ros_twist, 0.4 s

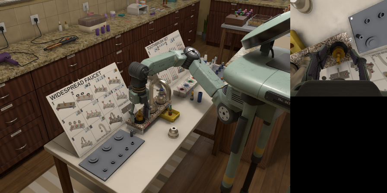R 539 307 938, -1 0 -100, 14 99 -1, 68. Base. Camera -210 918 1664, 64 -55 -54, -65 -76 0

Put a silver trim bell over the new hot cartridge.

twist: {linear: {x: 0.000, y: 0.000, z: 0.040}, angular: {x: 0.02, y: -0.01, z: 0.00}}
gripper: {position: 0.068}
cmd_vel: {linear: {x: 0.000, y: 0.000}, angular: {z: 0.000}}
